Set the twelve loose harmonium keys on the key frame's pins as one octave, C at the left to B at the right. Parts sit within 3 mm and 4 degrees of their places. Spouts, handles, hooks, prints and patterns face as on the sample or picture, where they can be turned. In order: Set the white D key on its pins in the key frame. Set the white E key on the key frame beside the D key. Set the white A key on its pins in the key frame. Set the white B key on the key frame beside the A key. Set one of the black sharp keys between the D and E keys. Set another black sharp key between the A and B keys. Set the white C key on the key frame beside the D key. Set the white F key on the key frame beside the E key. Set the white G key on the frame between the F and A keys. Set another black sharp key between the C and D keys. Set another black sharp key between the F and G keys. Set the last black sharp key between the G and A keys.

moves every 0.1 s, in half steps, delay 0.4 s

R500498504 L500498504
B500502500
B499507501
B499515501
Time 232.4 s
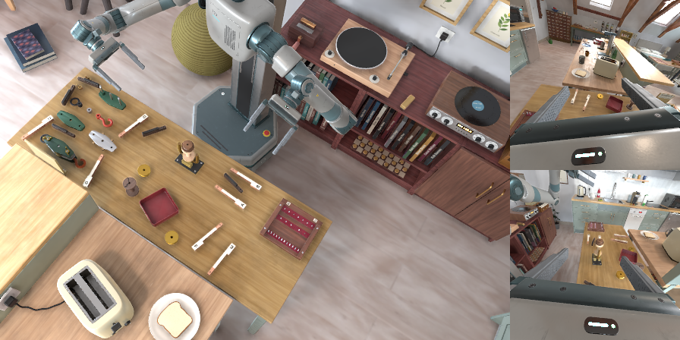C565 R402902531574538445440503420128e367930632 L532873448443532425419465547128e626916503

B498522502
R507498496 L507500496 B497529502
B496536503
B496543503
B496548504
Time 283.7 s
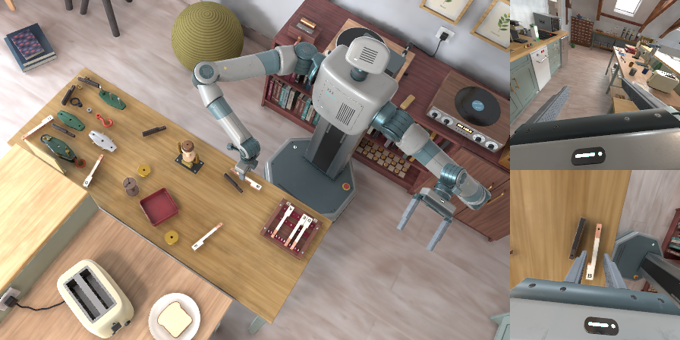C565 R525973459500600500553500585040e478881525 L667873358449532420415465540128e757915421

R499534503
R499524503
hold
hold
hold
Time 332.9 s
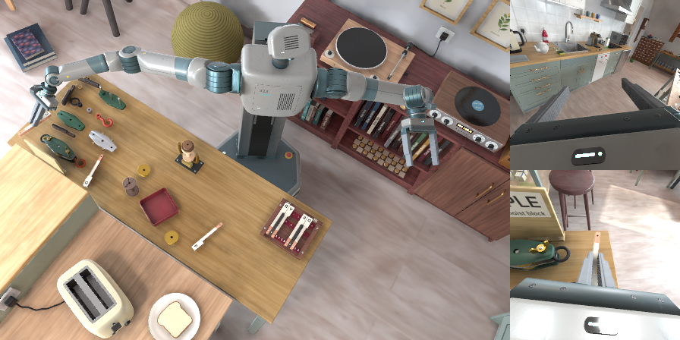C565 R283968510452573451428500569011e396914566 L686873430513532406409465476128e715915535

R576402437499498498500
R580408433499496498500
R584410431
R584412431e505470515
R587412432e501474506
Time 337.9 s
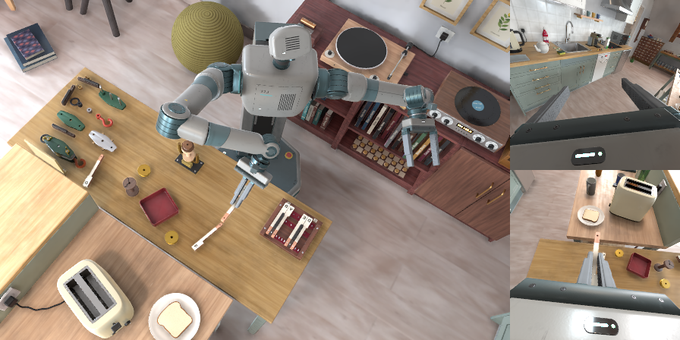C565 R514900395460573445418499558011e459830442 L687873430513532406409465476128e715915535

R614570492497496499500
R611578493
R609582494
R608582497499498498500e617562488
R608582497499496498500
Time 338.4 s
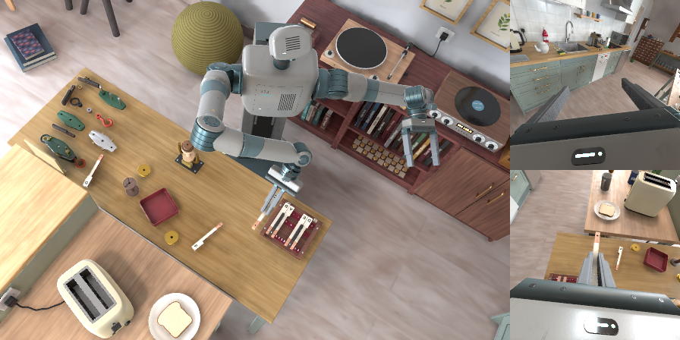C565 R543907391461573444417499557011e487835433 L687873430513532406409465476128e715915535

R608580497
R607582500
R603584500500496500500e605590508
R590592502
R572598502
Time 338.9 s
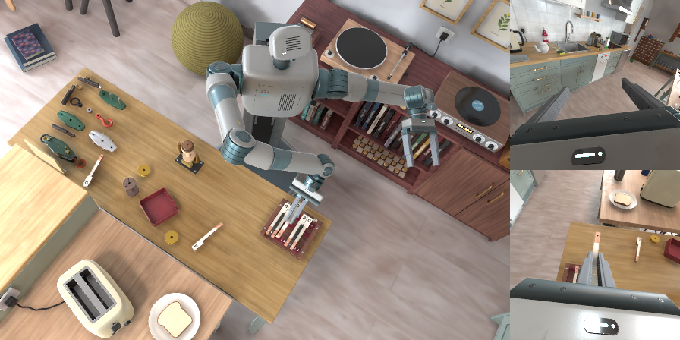C565 R568925389462573443417499555011e513848429 L687873430513532406409465476128e715915535

R546600502
R521596501
R504588503
R498574501e505566497
R499554503e501560497
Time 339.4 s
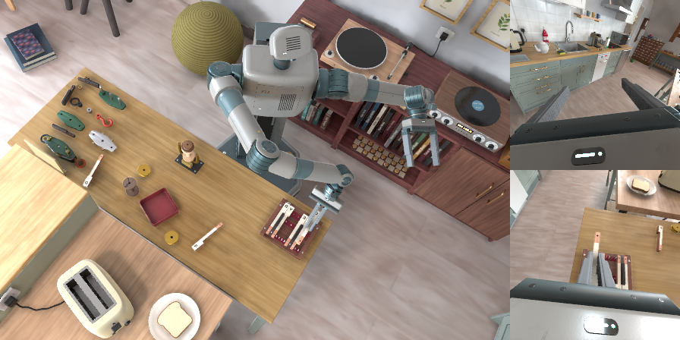C565 R591948388463573443416499554011e537870431 L687873430512532406409465476128e715915535

R497534504e498552496
R496516502e499532498
R498504501e503514501
hold
hold
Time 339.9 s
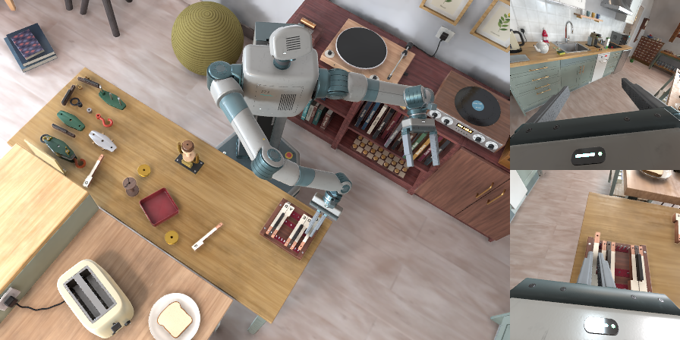C565 R593965388463573443415499553011e539883430 L687873430512532406409465476128e715915535

hold
hold
hold
R496498504
R493498504
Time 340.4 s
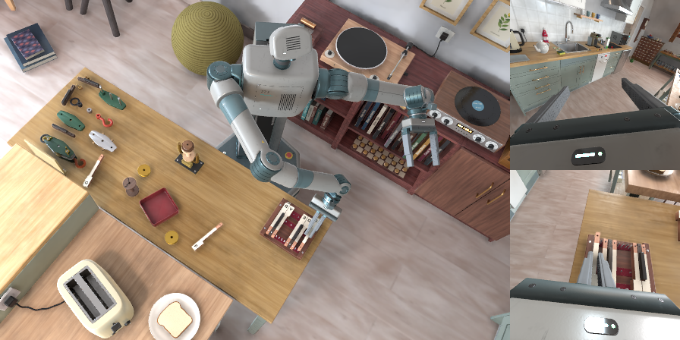C565 R593967388463573443415499553011e539884430 L687873430512532406409465476128e715915535

hold
hold
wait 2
R496496497
R496496493
hold
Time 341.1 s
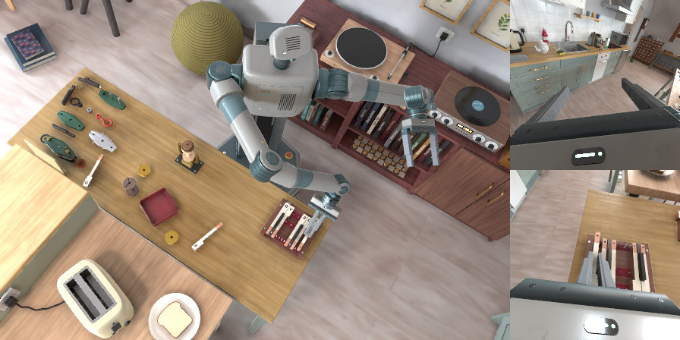C565 R592967388463573443415499553011e538884430 L687873430512532406409465476128e715915535

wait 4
R496500502
R496504502
R496508502
R497510504
R497510504
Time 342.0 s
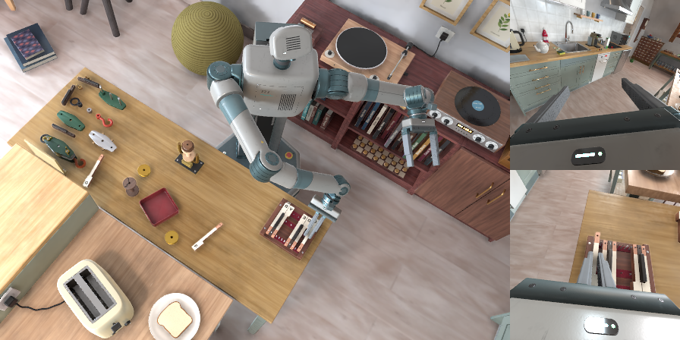C565 R592966387463573443415499553011e538884430 L687873430512532406409465476128e715915535

R497510504
R496510502
R498510501
R498510501
R498510501
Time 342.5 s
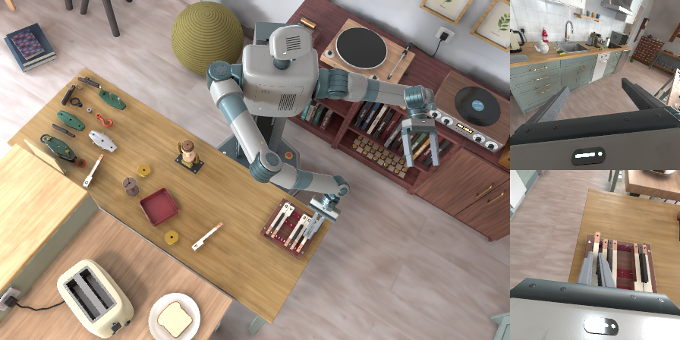C565 R592968387463573443415499553011e538886430 L687873430512532406409465476128e715915535

R496510502
R496510502
R496510502
R496510502
R498508501
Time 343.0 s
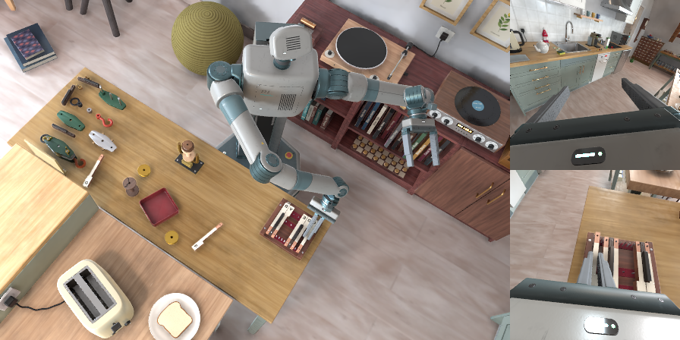C565 R592971387463573443415499553011e539887430 L687873430512532406409465476128e715915535

R498504501
hold
hold
R496500502499500498510
R496500502499500498506
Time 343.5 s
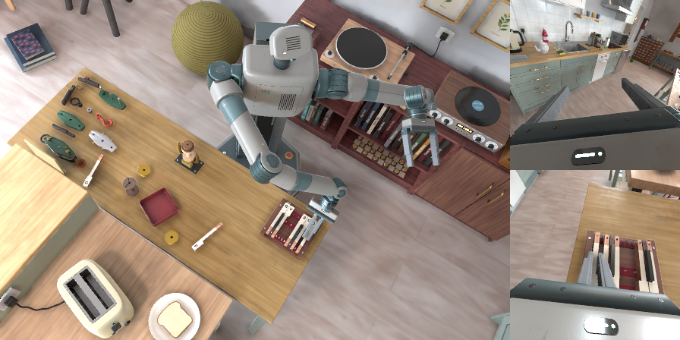C565 R592974387463573443415499553011e539889430 L687873430512532406409465476128e715915535

R497498504
R499488503
R499476503
R490458503
R477446503500502500500
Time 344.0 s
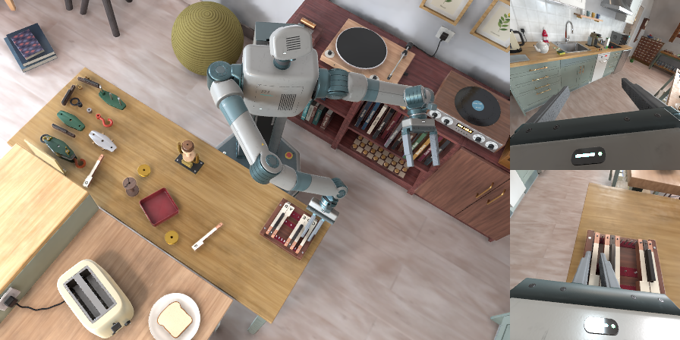C565 R592974387463573442416500553018e539889430 L687873430512532406409465476128e715915535

R450450503502504499500
R428462503504506498522
R401478503504506498500
R384490505504508498500
R375496505504510498500
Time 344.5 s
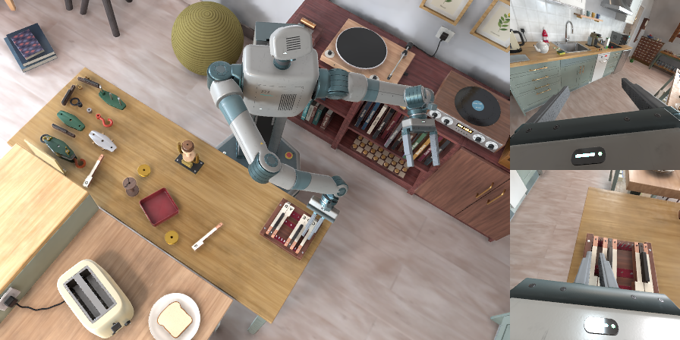C565 R590968387464573442416500554017e536885429 L687873430512532406409465476128e715915535

R372498504504510498500e397480478
R370500505505510497500
R371498507505510497500
R371498507505512497500
R370498505504510498500
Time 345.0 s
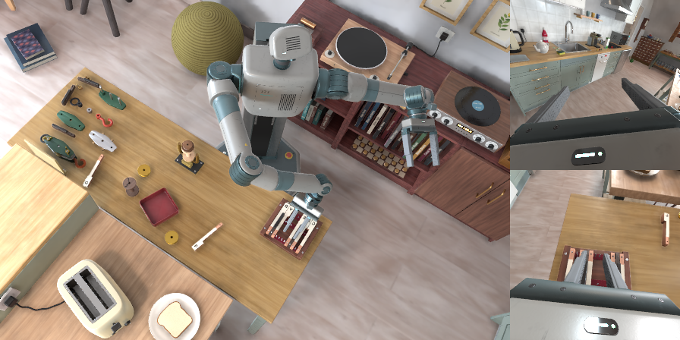C565 R570964388462575446418500557039e517879423 L687873430512532406409465476128e715915535

R370500505504510498500e390486504
R372498504504510498500
R373498506504510498500
R373498506505510497500
R371498507505510497500e384488527
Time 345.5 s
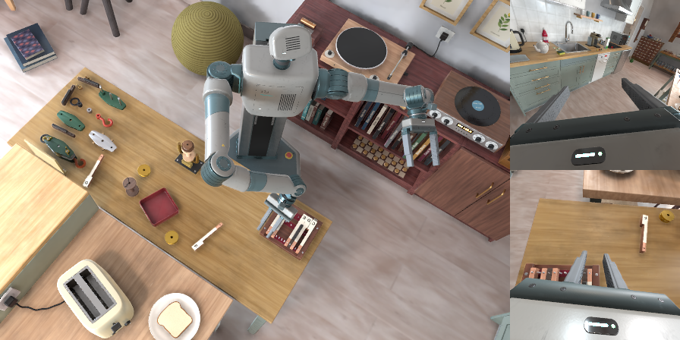C565 R542964388460578451423500563039e491875420 L687873430512532406409465476128e715915535

R370498505503510496500e385488533
R375500505503510496500e391490537
R384502505503510496500e401496539
R404508506
R427516506502506499500
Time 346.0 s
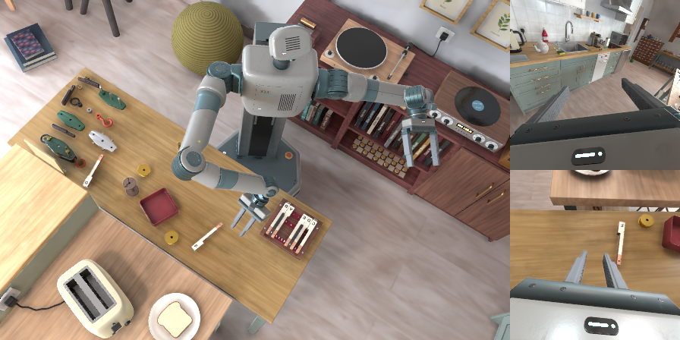C565 R514964389459580456427500569039e465873424 L687873430512532406409465476128e715915535

R457522504
R477528503
R489524501
R496516500
hold
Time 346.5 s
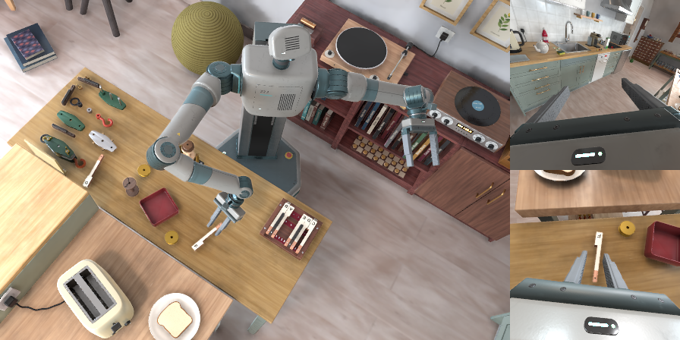C565 R490965390458582460432501573039e444872432 L687873430512532406409465476128e715916535

R499502503
hold
hold
hold
R497514504500500500491
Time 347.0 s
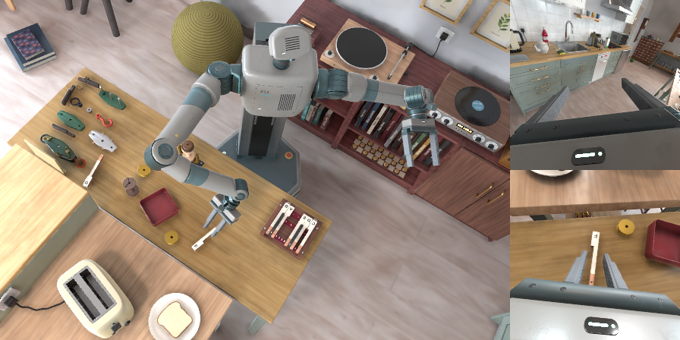C565 R487970390458582461432500574039e442875433 L687873430512532406409465476128e715915535

R497528504
R497540504e510526493
R496540502e508522494
R497534504
R497524504
hold
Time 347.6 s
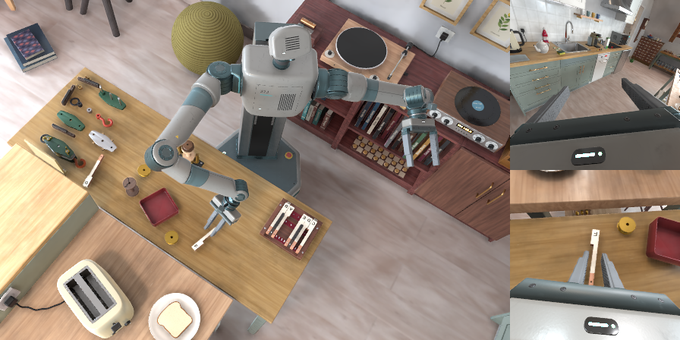C565 R487973391458582461432500574030e443877432 L687873430512532406409465476128e715915535

R498504501
hold
R499500503500500500492
R499498503
hold
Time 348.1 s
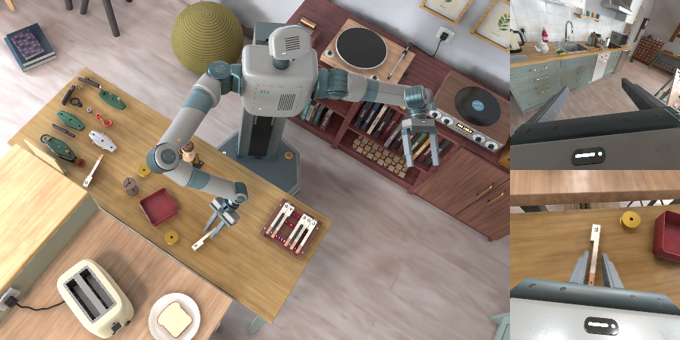C565 R487979391458582461432500574030e444881431 L687873430512532406409465476128e715915535

hold
R498498501500500500478
hold
hold
hold
hold
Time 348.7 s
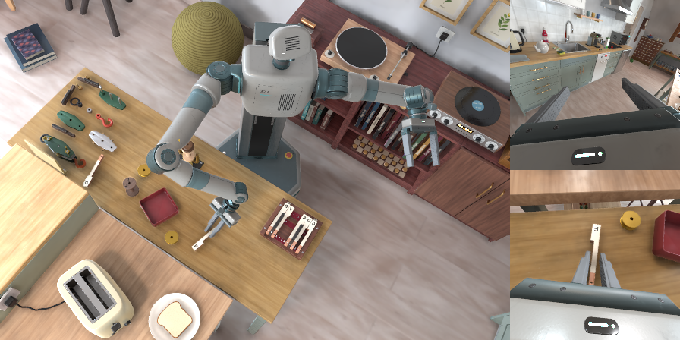C565 R487979391458582461432500574022e444881431 L687873430512532406409465476128e715915535

hold
R499488503
R499474503
R504450503499496498500
R508430503500490500500
R515422504500480500500e487444513
R524430504500470500500e491444513
R533450503500462500500
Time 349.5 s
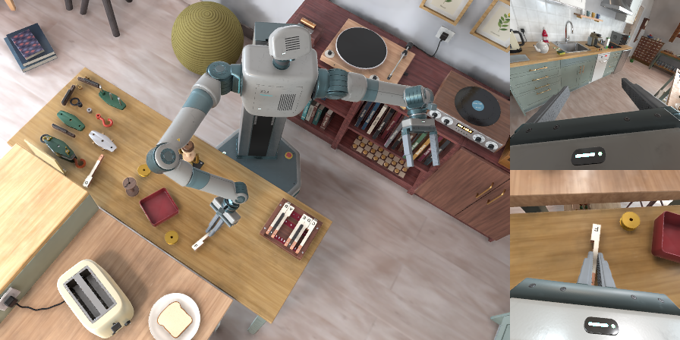C565 R487978391458582461432500574011e444880432 L687873430512532406409465476128e715915535

R538472503500456500500
R540488504500454500500
R540496504500454500500
R541498506500454500500e484494508
R541498506500454500500e482492509
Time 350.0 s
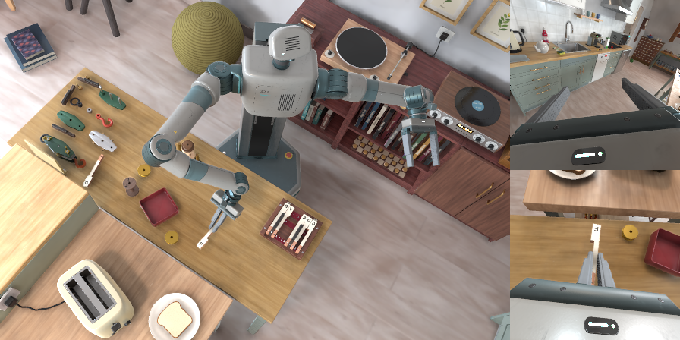C565 R492963391465582454421500561011e441869434 L687873430512532406409465476128e715915535

R541498506499452498500e481492512
R541498506499452498500e484494513
R541498506500452500500
R541500506502454499500
R540498504502454499500e470518515
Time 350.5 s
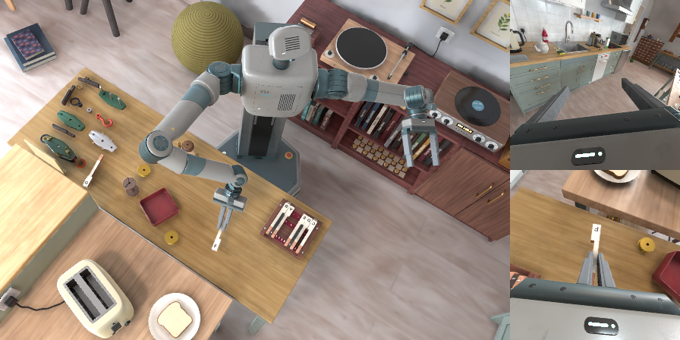C565 R501962391482582445405500530011e438868436 L687873430512532406409465476128e715915535

R542498503499454498500e471524514
R540498504499454498500
R541498506499452498500
R540498504500452500500
R541498506500452500500e480512510
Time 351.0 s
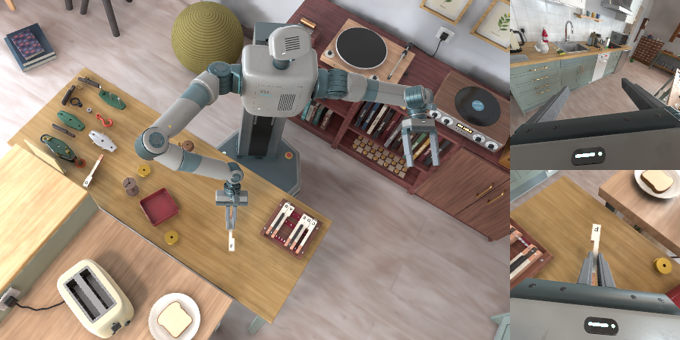C565 R511962392503582443400500494011e434867439 L687873430512532406409465476128e715915535

R541498506499454498500
R541498506499454498500
R540498504499454498500
R540498504500452500500e512484496
R542496503500452500500e511488495
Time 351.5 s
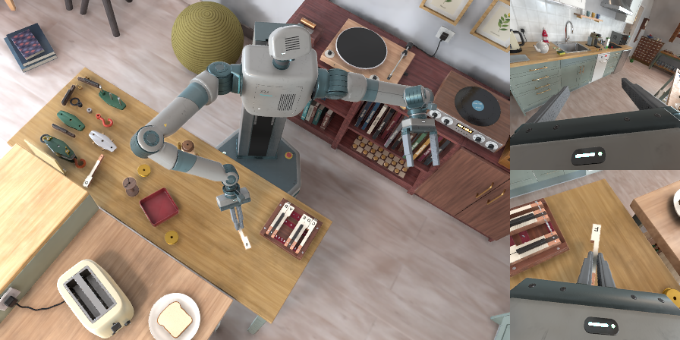C565 R520962393523582448409500459011e430869442 L687873430512532406409465476128e715915535

R541498506500452500500e512496492
R541498506500454500500e519494488
R541498506500454500500e518500487
R540498504499454498500e521502485
R542496503499452498500e527502482
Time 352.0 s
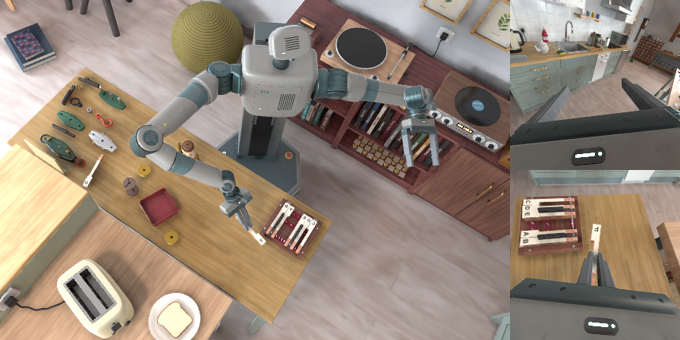C565 R530962393540582460429500429011e430868442 L687873430512532406409465476128e715916535

R540498504499452498500
R541498506500454500500
R544498507499454498500
R542498508499452498500
R541498506499452498500
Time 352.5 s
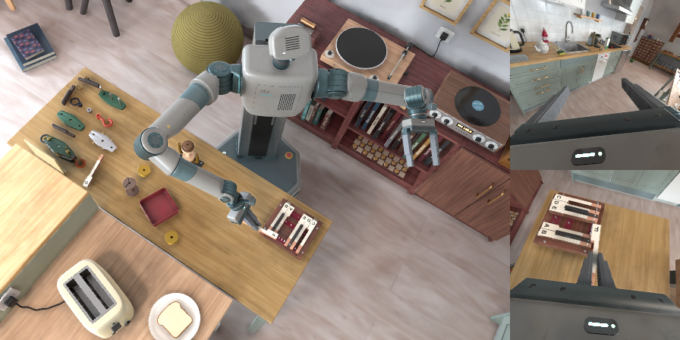C565 R540962394553582478462500408011e436868438 L687873430512532406409465476128e715916535

R541496506499452498500
R541498506499452498500
R541498506500452500500
R541498506500454500500
R543498505500454500500
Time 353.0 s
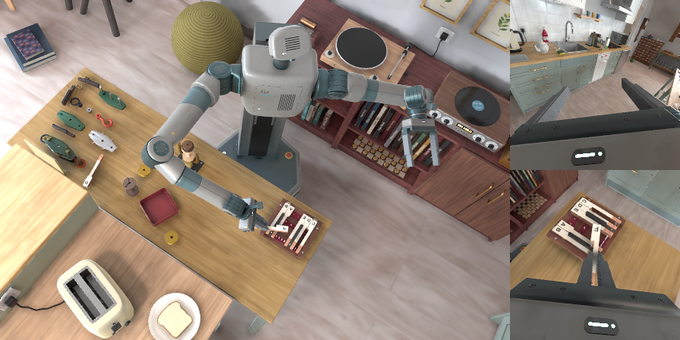C565 R549962395557582496493500400011e440876434 L687873430512532406409465476128e715915535

R541498506499454498500
R541498506499452498500
R541498506497454499500e590518470
R541498506498454501500
R543496505498454501500
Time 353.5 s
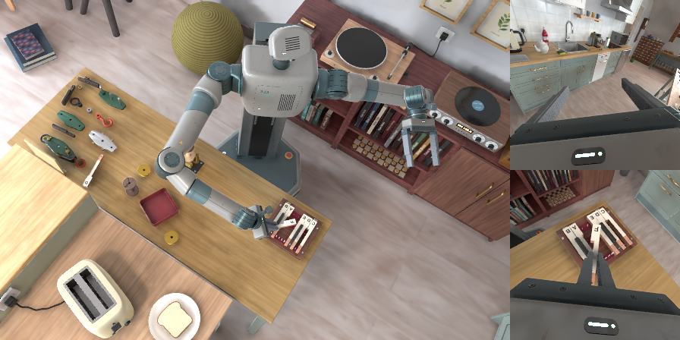C565 R558962395555582517529501404011e452886428 L687873430512532406409465476128e715915535

R541496506500454500500
R539500507500454500500
R537500506500458500500
R531502504498464501500
R524506504498472501500
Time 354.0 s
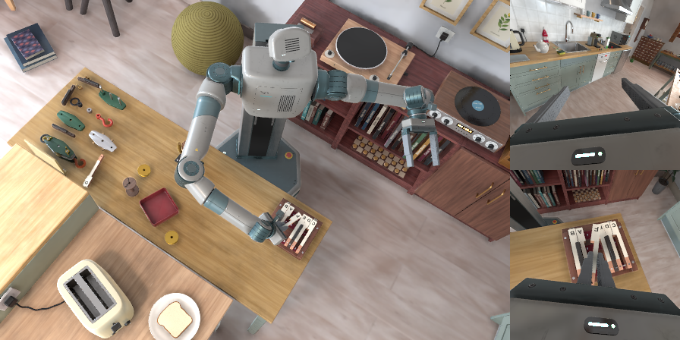C565 R568962396545582535561500421011e470890422 L687873430512532406409465476128e716915535

R513512503
R505514502500492500500
R499514503
R499510503
hold
